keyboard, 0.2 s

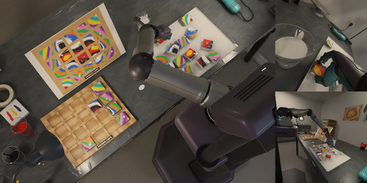R 114 1425 806, 0 100 1, 74 0 67, 46, tips 15 17 124, 24 78 125, 6 78 125, -10 40 64, -21 39 58. Base. Camera 1448, 0 94 34, 100 0 0

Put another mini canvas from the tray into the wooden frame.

> r6 x15 thumb 0 1 0 index 0 -2 0 middle 0 -3 -1 ring 0 0 -3 little 0 1 -2
